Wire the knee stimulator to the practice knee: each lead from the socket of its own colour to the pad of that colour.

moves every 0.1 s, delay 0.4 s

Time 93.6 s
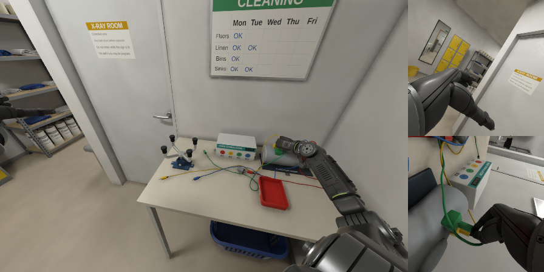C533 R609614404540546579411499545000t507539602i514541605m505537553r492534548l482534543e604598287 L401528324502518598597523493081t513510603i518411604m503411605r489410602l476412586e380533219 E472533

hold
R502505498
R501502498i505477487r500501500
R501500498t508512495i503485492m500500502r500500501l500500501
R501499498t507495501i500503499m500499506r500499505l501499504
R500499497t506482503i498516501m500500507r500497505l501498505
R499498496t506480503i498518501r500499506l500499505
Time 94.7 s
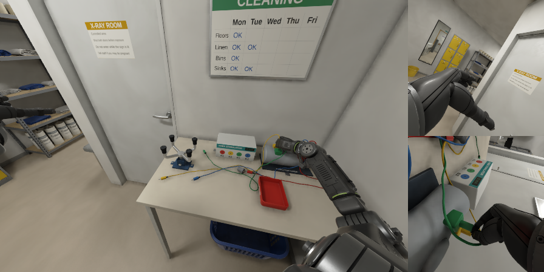C533 R609614403540547579411500545001t511530604i513549605m505537559r491533552l482533547e603598286 L401528323502518598597523493081t513510603i518411604m503411605r489410602l476412586e380533218 E472533

R474485473494522531500t499500500
R471488475493524534500t500502500
R467491479492526536500
R465494481492526537500l501500500
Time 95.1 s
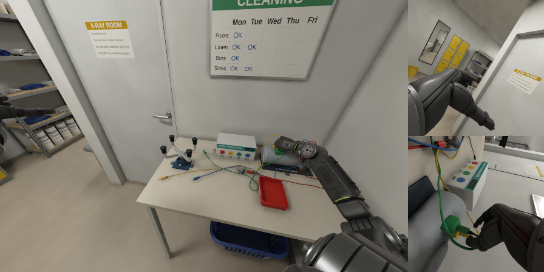C533 R606612398540554575415492551015t513520605i513558605m506537562r491534555l482533549e605600280 L401528323502518598597523493081t513510603i518411604m503411605r489410602l476412586e380533218 E472533

R464499483492527538500
R463503484492527538500
R463508485492527537500e452534509
R464512486492526537500
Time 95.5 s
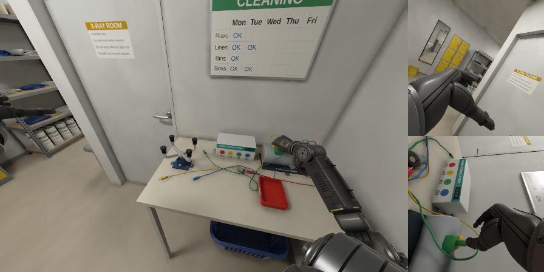C533 R596609390534572560437470572014t513521605i513558605m506537562r491534556l482533550e598609278 L401528324502518598597523493081t513510603i518411604m503411605r489410602l476412586e380533218 E472533

R464517487492526537500
R466520488492526537500
R468523489492526537500
R470525491491526537500
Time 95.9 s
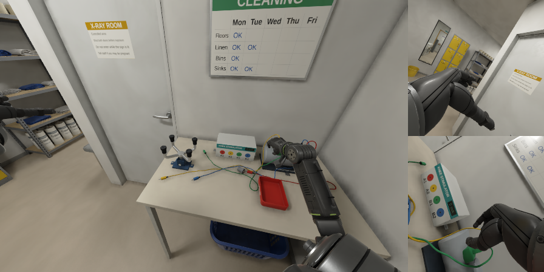C533 R585611385517587546474459588014t513521605i513558605m506537562r491534556l482533550e585619280 L401528323502518598597523493081t513510603i518411604m503411605r489410602l476412586e380533218 E472533

R472528493491525537500
R474529496492525536500e454511500
R478530498492523533500e471507497
R482528501493521529500e486504495
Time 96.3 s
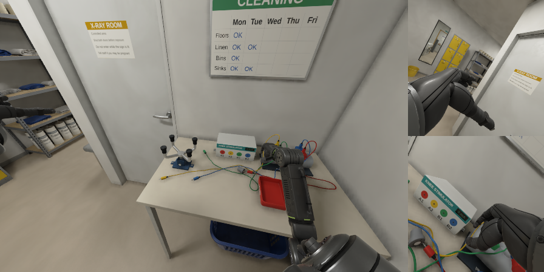C533 R574617381493593537515465592014t513521605i513558605m506537562r491534556l482533550e568626281 L401527323502518598597523493081t513510603i518411604m503411605r489410602l476412586e380533218 E472533

R487526502494517523500e493503495
R492523502496513518500e498502495
R496516501e499502496
R498509500499504506500e501501498
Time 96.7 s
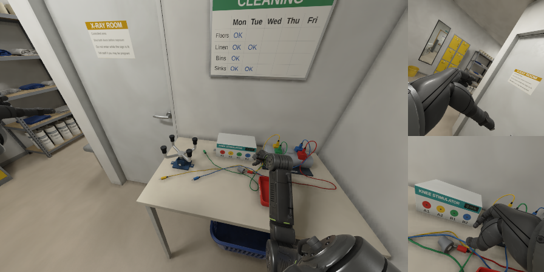C533 R565626380467588534549485586014t513521605i513558605m506537562r491534556l482533550e557629281 L401528323502518598597523493081t513510603i518411604m503411605r489410602l476412586e380533218 E472533

hold
hold
hold
hold
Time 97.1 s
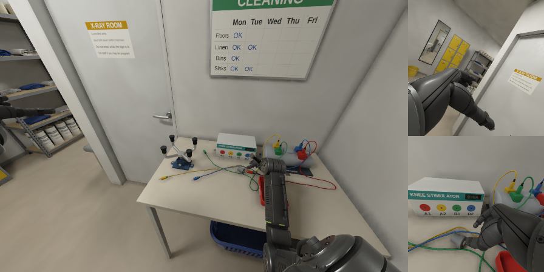C533 R562633381456582535561499579014t513521605i513558605m506537562r491534556l482533550e557630279 L401528323502518598597523493081t513510603i518411604m503411605r489410602l476412586e380533218 E472533

hold
R495502501t500497500i500503500
R491505502500501500500t500496500e501500499
R486508504t500497500e503500498
R485509504500502500500e502500498
R485510504500502500500e497501499
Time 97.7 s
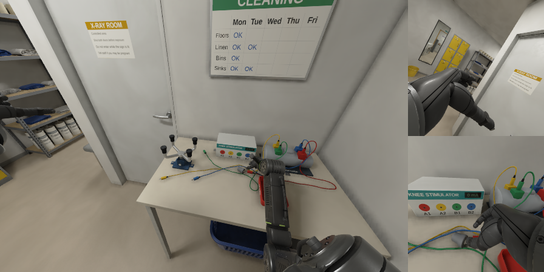C533 R562633381455582536562500578014t513521605i513559605m506537562r491534556l482533550e557630279 L401527323502518598597523493081t513510603i518411604m503411605r489410602l476412586e380533218 E472533

R485511505500502500500e498500500
R488513505500503500500e500500500
R490515505500504500500e501500499
R496517505500505500500
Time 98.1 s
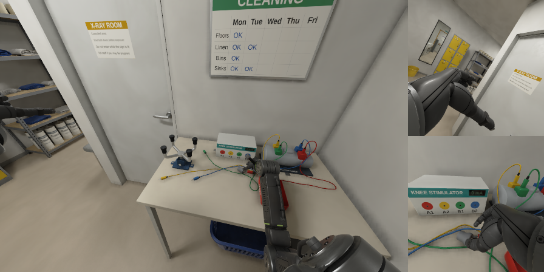C533 R557636383456582536563500577018t513518605i513561605m506537562r491534556l482533550e557630279 L401528323502518598597523493081t513510603i518411604m503411605r489410602l476412586e380533218 E472533

R499517505501505500500
R502516505501505500500
R503514504501505500500
hold
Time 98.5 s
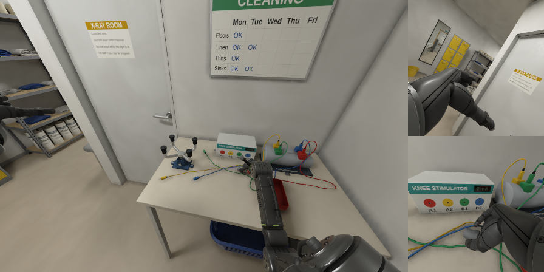C533 R554641385457582538566500575018t513518605i513561605m506537562r491534556l482533550e557630279 L401528323502518598597523493081t513510603i518411604m503411605r489410602l476412586e380533218 E472533

R502505500
hold
Rt500504500i500498500
Rt500506500i500496500
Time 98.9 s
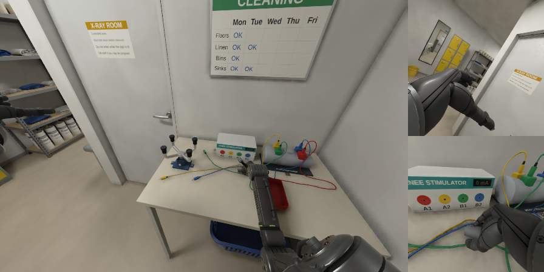C533 R555646386459582540570500571018t513518605i513561605m506537562r491534556l482533550e555631279 L401528323502518598597523493081t513510603i518411604m503411605r489410602l476412586e380533218 E472533

Rt500506500i500496500
Rt500505500i500496500
Rt500502500i499500500
Rt500505499i500495499r500500499
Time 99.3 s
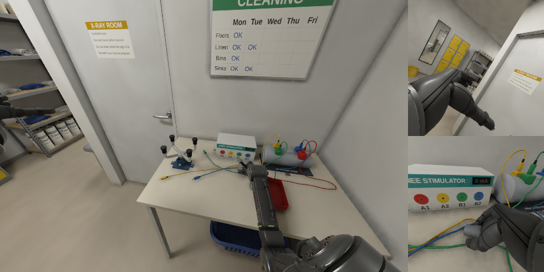C533 R555646386459582541570500571014t513521605i513559605m506537562r491534556l482533550e555631278 L401528323502518598597523493081t513510603i518411604m503411605r489410602l476412586e380533218 E472533

Rt500508498i501491498m500500497r500500497l500500498
hold
Rm500500497l500500498
Rt501508498m500500497r500500498l500500498
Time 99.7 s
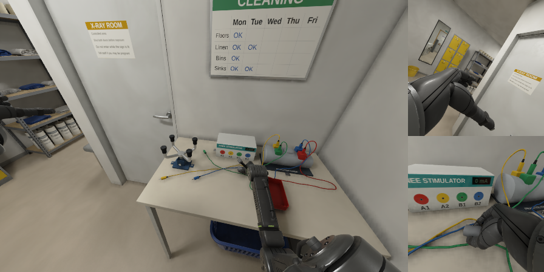C533 R555646386459582541570500571011t513524605i512558605m506537562r492534556l482533550e555631278 L401528323502518598597523493081t513510603i518411604m503411605r489410602l476412586e380533218 E472533

Rr500500498
Rm500500497r500500498l500500498
hold
R500498499m500500498r500500498l500501498
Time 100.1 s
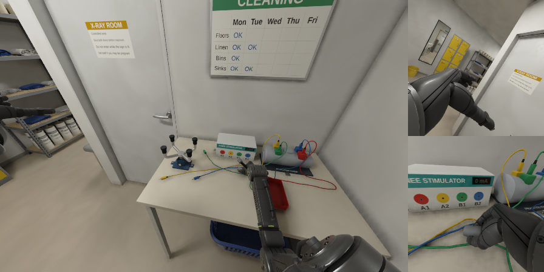C533 R555646386459582541570500571010t513524605i513557605m506537558r492534552l482533547e555631278 L401528323502518598597523493081t513510603i518411604m503411605r489410602l476412586e380533218 E472533

R497491496500497497500
R494482493501493492500
R491477490503486484500
R488477488504479477500r500501499
R487481486505474472500
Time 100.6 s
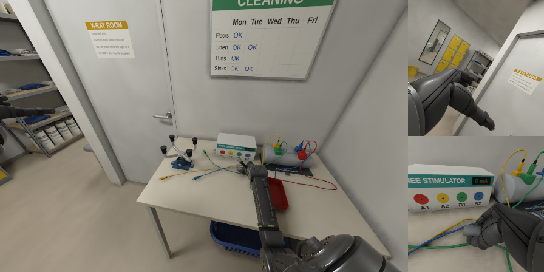C533 R555646386460582541570499571010t513524605i512557605m506537555r492534550l482534544e555631278 L401528323502518598597523493081t513510603i518411604m503411605r489410602l476412586e380533218 E472533

R486485485505472469500
R486489485505471468500
R486492485505470467500
R487494485505469467500
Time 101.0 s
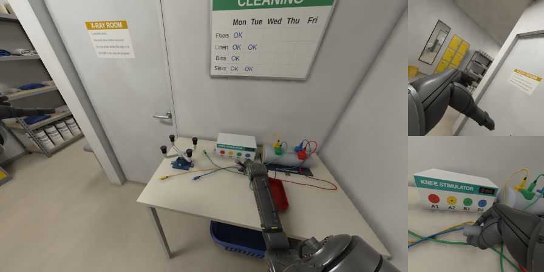C533 R552639383470588537554484582010t513524605i512557605m506537555r492535549l482534544e561630276 L401528323502518598597523493081t513510603i518411604m503411605r489410602l476412586e380533218 E472533

R487496485506469467500e544482497
R487497485506469467500e544479499
R487499485506470467500e542477502
R487499485505470467500e539475504
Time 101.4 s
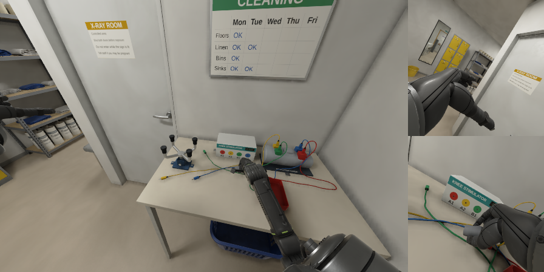C533 R548636379491593536518466592010t513524605i512557605m506537555r492535549l482534544e572627274 L401528323502518598597523493081t513510603i518411604m503411605r489410602l476412586e380533218 E472533

R487501484505470467500e537473507
R487501484505470467500
R487502484505470468500
R488503484505470468500
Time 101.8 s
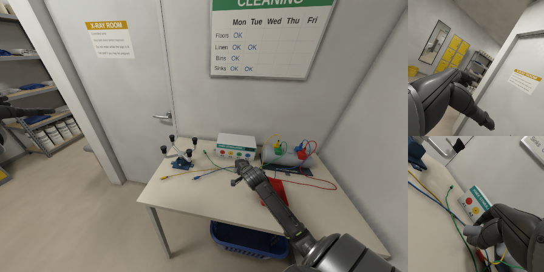C533 R545636375512590542475462589010t513524605i512557605m506537555r492535549l482534544e585621274 L401527323502518598597523493081t513510603i518411604m503411605r489410602l476412586e380533218 E472533

R489505484505470468500
R490507485505472470500
R491509487504476474500
R493511489503481479500
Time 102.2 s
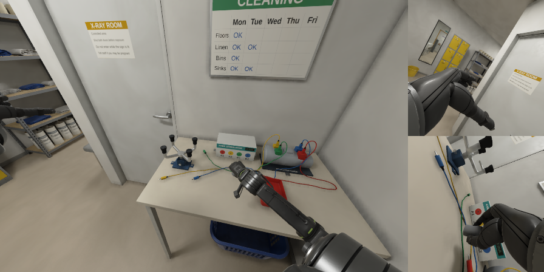C533 R541636371527580553437473573010t513524605i512557605m506537555r492535549l482534544e596612276 L401527323502518598597523493081t513510603i518411604m503411605r489410602l476412586e380533218 E472533

R495511492502486484500
R497508494502491490500
R498505497501495495500
hold
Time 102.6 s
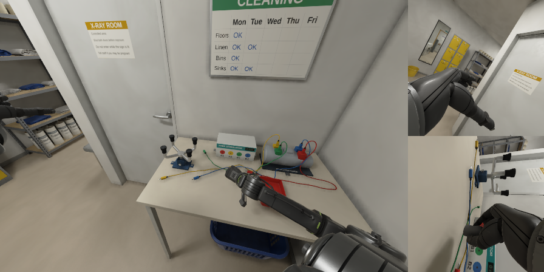C533 R538638367533568565414493551010t513525605i512557605m506537555r492535549l482534544e602604280 L401527323502518598597523493081t513510603i518411604m503411605r489410602l476412586e380533218 E472533

R500500499
hold
hold
R500506499496500502500
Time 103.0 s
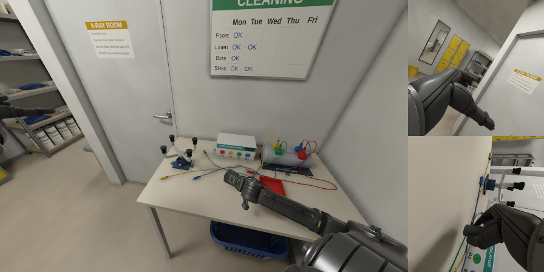C533 R537640366534564569410500544010t513525605i512557605m506537555r492535549l482534544e602602281 L401527323502518598597523493081t513510603i518411604m503411605r489410602l476412586e380533218 E472533

R501512499494500503500
R501512500494500503500
hold
hold
R500500499499500501500
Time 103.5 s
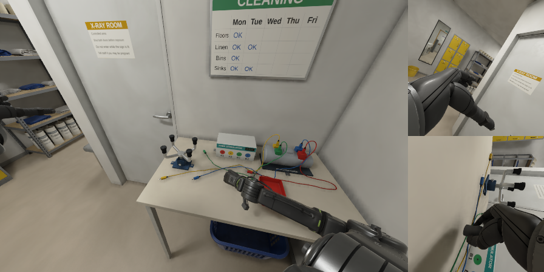C533 R537642366533566567410500544010t513525605i512557605m506537555r492535549l482534544e602602282 L401527323502518598597523493081t513510603i518411604m503411605r489410602l476412586e380533218 E472533

hold
hold
hold
hold
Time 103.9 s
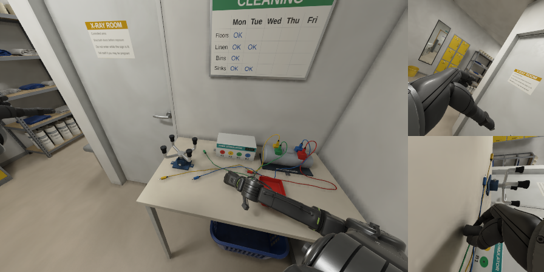C533 R537644366532569565410500544010t513525605i512557605m506537555r492535549l482534544e602602282 L401527323502518598597523493081t513510603i518411604m503411605r489410602l476412586e380533218 E472533

hold
R500500499
hold
R500501499
hold
R500501499
R500501499
hold
R500501499
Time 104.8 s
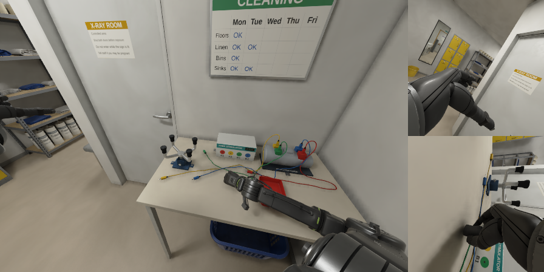C533 R537644366531570564410500544010t513525605i512557605m506537555r492535549l482534544e602602282 L401527323502518598597523493081t513510603i518411604m503411605r489410602l476412586e380533218 E472533

hold
R500501499
hold
R500501498
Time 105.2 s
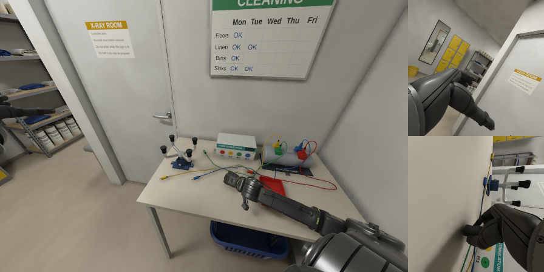C533 R537645366531570564410500544010t513525605i512557605m506537555r492535549l482534544e602602282 L401527323502518598597523493081t513510603i518411604m503411605r489410602l476412586e380533218 E472533

hold
R501501499
R501501499
R501502499
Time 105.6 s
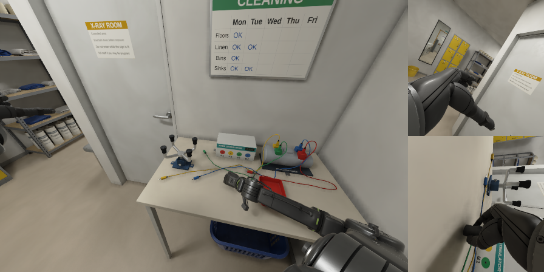C533 R537645366531570565410500544010t513525605i512557605m506537555r492535549l482534544e602602282 L401527323502518598597523493081t513510603i518411604m503411605r489410602l476412586e380533218 E472533

hold
R500502499
R500499499
hold
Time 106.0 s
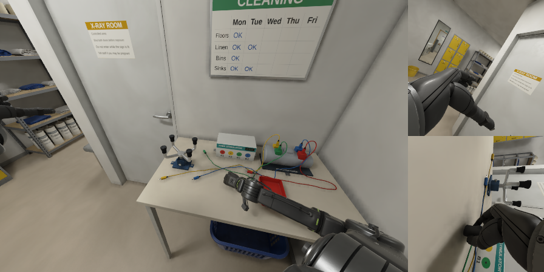C533 R537646366531570565410500544010t512525604i512557605m506537555r492535549l482534544e602602282 L401527323502518598597523493081t513510603i518411604m503411605r489410602l476412586e380533218 E472533

hold
hold
hold
hold
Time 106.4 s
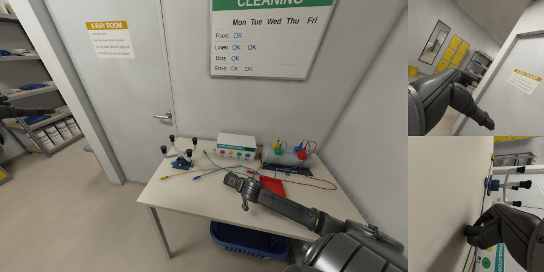C533 R537646366531570565410500544010t512525604i512557605m506537555r492535549l482534544e602603282 L401527324502518598597523493081t513510603i518411604m503411605r489410602l476412586e380533218 E472533

Rt501504499i501495499
R501499499500500499500t500501500i500499500
Rt500499500i500501500
R500499499t500499500i500502500
R498495495t500498500i500502500
R496490491t500497500i500503500
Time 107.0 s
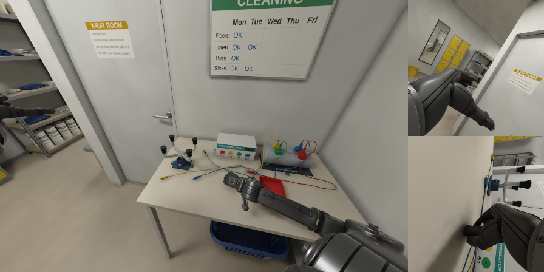C533 R537646366532570564410500544011t512524605i512557605m506537555r492535549l482534544e602602282 L401527323502518598597523493081t513510603i518411604m503411605r489410602l476412586e380533218 E472533

R493482486t500491500i500507500m500500503r500500502l500500501
R492476483t500490500i500508500m500500505l500500503
R492472483i500505500m500500505r500499505l500499503
R493471484m500500504l500500503
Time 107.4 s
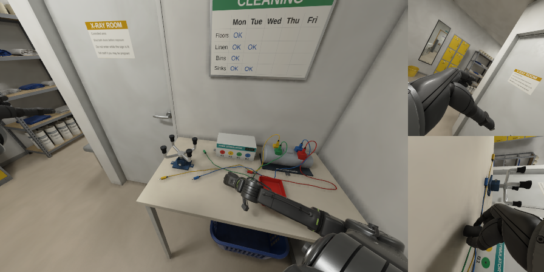C533 R537645365532569564410501544014t512521605i512560605m506537555r492535549l482534544e602602282 L401527323502518598597523493081t513510603i518411604m503411605r489410602l476412586e380533218 E472533

R495474488t501498500r500500504
R496479490m500500502r500500502l500500501
Rl500500501
R499493496l501499502
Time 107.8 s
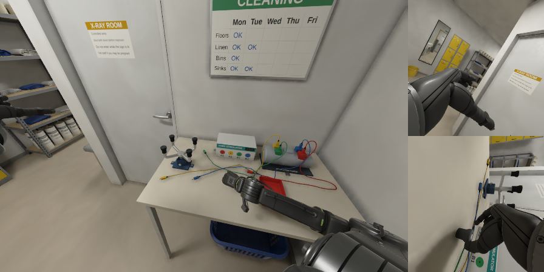C533 R535637360532569565410501544027t512512605i512567605m506537560r492534553l482534547e604600282 L401527323502518598597523493081t513510603i518411604m503411605r489410602l476412586e380533218 E472533

hold
hold
hold
R511499504501500500500t500503500i501497500
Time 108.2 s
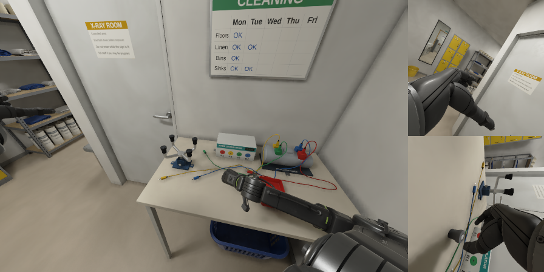C533 R534632358532569564410501544028t513511605i512567605m506537562r492534555l482534549e605598283 L401527323502518598597523493081t513510603i518411604m503411605r489410602l476412586e380533218 E472533

R524499509502500499500t500505500i501495500
R543498516505500498500t500505500i500495500
R558498521507500497500t500505500i500495500
R570495526507500497500t500505500i500495500
R577492529t500502500i500498500
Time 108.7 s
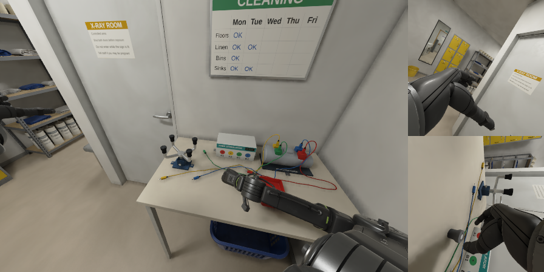C533 R535632359532569565410500544026t513513605i513566605m506537562r492534555l482533550e606596282 L401527323502518598597523493081t513510603i518411604m503411605r489410602l476412586e380533218 E472533

R578487530500500499500t500505499i500494499m500500499l500500499e519458489
R574481529495500502500t500502500i500499500m499500500l500499500e516455495
R564476526494500503500t500504499i500496499l500499500e511462499
R552475522495501503500t499500500i500501500m500500501e507472500
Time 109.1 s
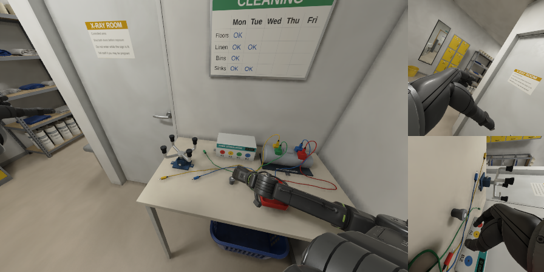C533 R552631366533565569410500544017t513519605i513559605m506537562r492534555l482533550e614586276 L401527323503518598597523493081t513510603i518411604m503411605r489410602l476412586e380533218 E472533

R534480514e503485501
R519487507t500499500l500501500e501493501
Re500498501
hold
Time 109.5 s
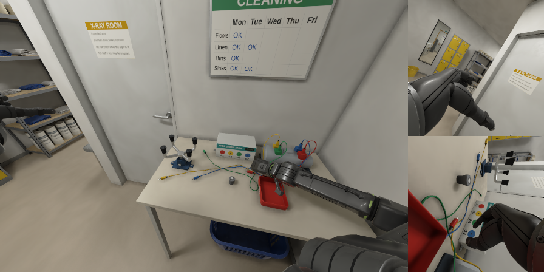C533 R574627374532568566410501543011t513522604i513556605m505537562r492534555l482532550e618574275 L401527324502518598597523493081t513510603i518411604m503411605r489410602l476412586e380533218 E472533

hold
hold
hold
B503505498
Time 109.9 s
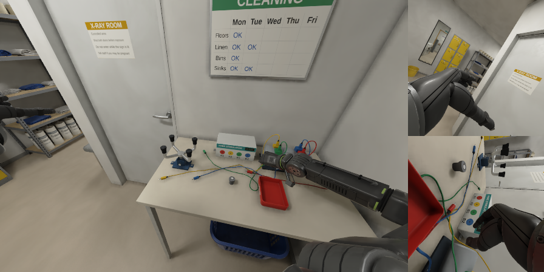C533 R581623377532569565410500544013t513521604i513557605m505537563r492534555l482533550e618572275 L401527324502518598597523493081t513510603i518411604m503411605r489410602l476412586e380533218 E472533

B510514494
B517525490
B524534487
B530542484
B535548480
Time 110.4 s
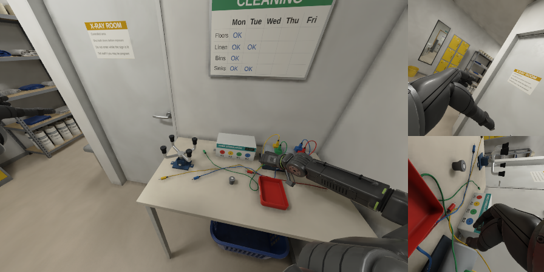C533 R580623377532569565410500544013t513521604i513557605m505537563r492534555l482533550e616572275 L400527324502518598597523493081t513510603i518411604m503411605r489410602l476412586e378533218 E472533

R499500500 B538553478
B539556477
B540556478
B539554478
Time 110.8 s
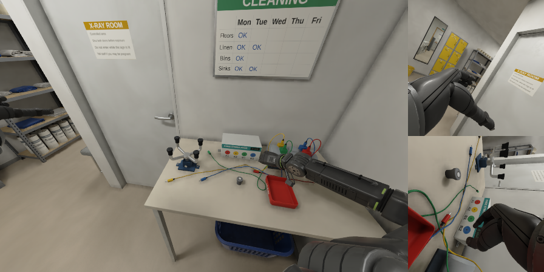C533 R580623377532569565410500544013t513521604i513557605m505537563r492534555l482533550e618572275 L400528323502518598597523493081t513510603i518411604m503411605r489410602l476412586e379533218 E472533

B536550479
B532545481
B527538485
B521530488
